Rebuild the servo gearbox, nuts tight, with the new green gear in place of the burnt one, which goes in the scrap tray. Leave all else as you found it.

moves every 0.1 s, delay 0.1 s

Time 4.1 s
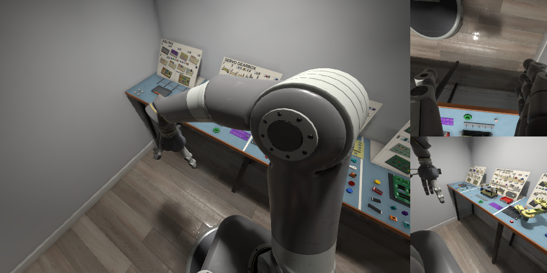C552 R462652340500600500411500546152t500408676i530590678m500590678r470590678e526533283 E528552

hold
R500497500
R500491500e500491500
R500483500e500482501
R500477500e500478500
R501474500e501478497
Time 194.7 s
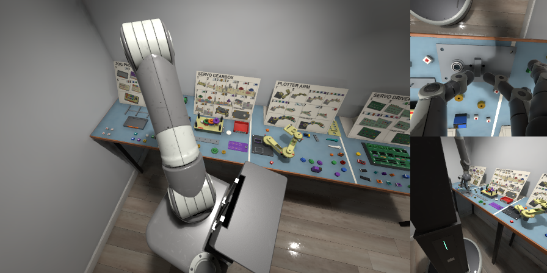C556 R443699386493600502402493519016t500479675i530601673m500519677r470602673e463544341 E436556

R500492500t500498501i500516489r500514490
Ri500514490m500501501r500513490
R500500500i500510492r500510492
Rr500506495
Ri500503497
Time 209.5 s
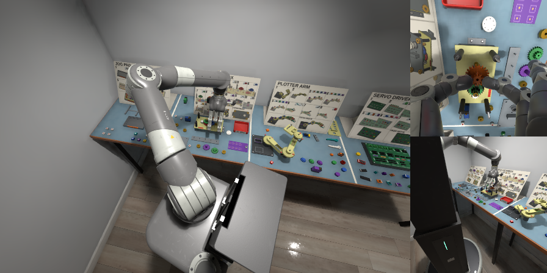C556 R513689414499600495481495402015t500478658i530598676m500516660r470598676e442583360 E436556

R500501500
R500503500
R500504500
R500504500
R499505500
R499505500
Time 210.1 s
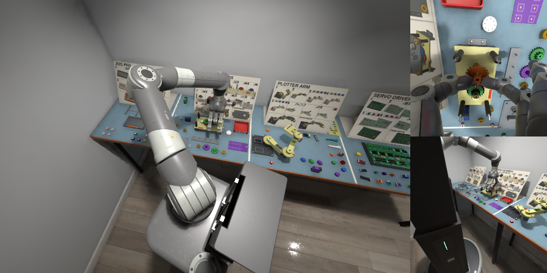C556 R513690414499600495481495402015t500478658i530598676m500516660r470598676e442584361 E436556

R500504500
R500504500
R500504500
R500504500
R500503500
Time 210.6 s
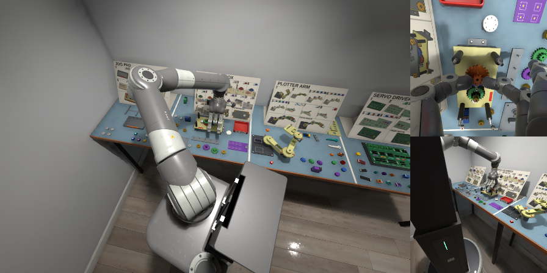C556 R513693415499600495481495402015t500478658i530598676m500516660r470598676e442585361 E436556

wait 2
Rt500503499m500494497r500501499
Rt500501500m500498499r500500499
Rt500499500m500501500r500500501
Rt500498500m500502500r500500501
R500501500t500496500m500504500r500499501
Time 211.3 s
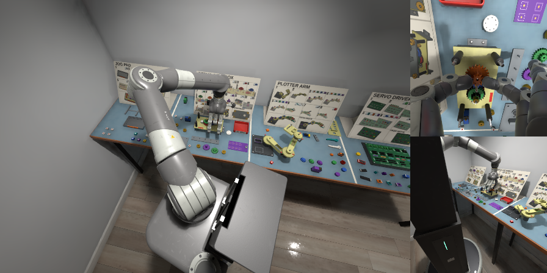C556 R513694415499600495481495402015t500478658i530598676m500516660r470598675e442586361 E436556

Rt500494500i500505497m500508500r500505497
Ri500515491m500509500r500518488
Ri500516490r500519488
Ri500516489r500522484
Ri500513490
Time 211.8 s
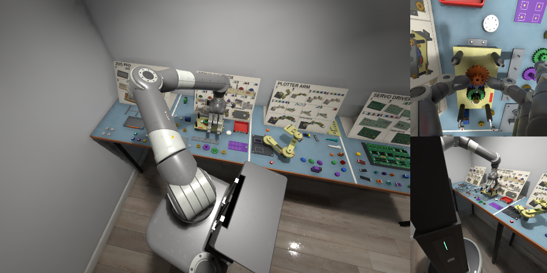C556 R513694415499600495481495402030t500472658i530610669m500525660r470607671e442586361 E436556

Ri500510492
Ri500507494r500509493
R499499500t500506500m500495500
R497494500i500502498
R492490501t500505500m500494500
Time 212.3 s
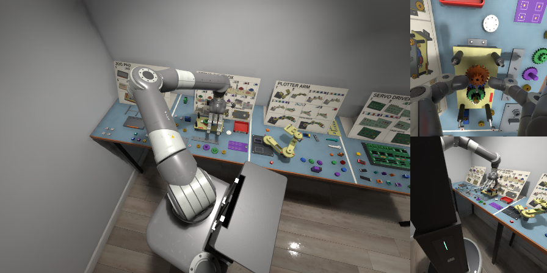C556 R513694415499600495481495402031t500472658i530624658m500526661r470622659e442586361 E436556

R478492505t500499500m500499499
R465498508t500501499i500499501m500495498r500499501
R466504507t500501500i500501500m500499500r500501500
R477508504t500502499i500499501m500494498r500499501
R490511502t500507497i500494505m500489495r500494505
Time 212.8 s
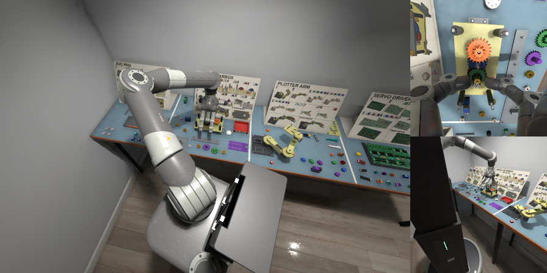C556 R500692417499600495481495402020t500476658i530625657m500519659r470624657e435585357 E436556

R497512500t500501500i500499500m500501500r500499500
R500507500i500505496r500505496
Ri500505496r500505496
R500500500i500505496r500505496
Ri500504496m500501501r500504496
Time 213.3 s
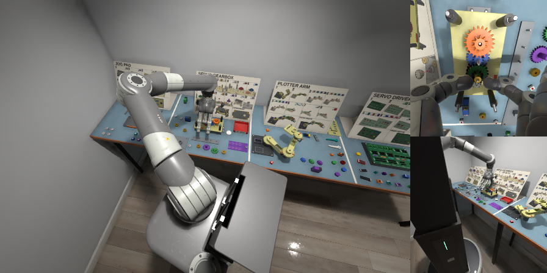C556 R497696418499600495481495402017t500478658i530621660m500519659r470621660e434588357 E436556

Rt500505500i500503497m500497501r500503497
Rt500506500m500496500
Rm500495500
Rt500504500m500495500
Rt500503500m500495500
